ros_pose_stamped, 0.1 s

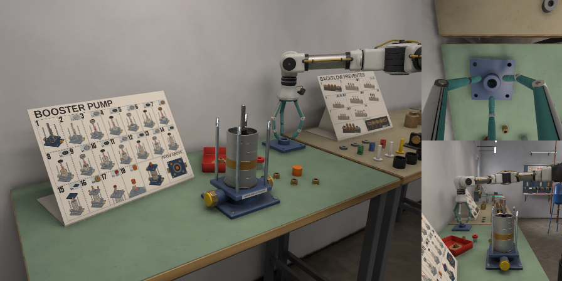R 723 -247 54, 0 0 -100, -82 57 0, 59, tips 0 -36 199, 31 18 199, -31 18 199. Camera -149 811 458, 75 -58 -31, -61 -79 1
pose: {position: {x: 0.7231, y: -0.2471, z: 0.0537}, orientation: {x: -0.463, y: 0.887, z: 0.001, w: 0.001}}
gripper: {position: 0.0591}
thumb: {thumb_x: 0.0000, thumb_y: -0.0358, thumb_z: 0.1990}
index: {index_x: 0.0310, index_y: 0.0183, index_z: 0.1993}
middle: {middle_x: -0.0311, middle_y: 0.0180, middle_z: 0.1992}

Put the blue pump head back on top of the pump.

pose: {position: {x: 0.7231, y: -0.2457, z: 0.0332}, orientation: {x: -0.463, y: 0.887, z: 0.001, w: 0.001}}
gripper: {position: 0.0592}
thumb: {thumb_x: 0.0000, thumb_y: -0.0356, thumb_z: 0.1990}
index: {index_x: 0.0306, index_y: 0.0180, index_z: 0.1993}
middle: {middle_x: -0.0307, middle_y: 0.0176, middle_z: 0.1991}
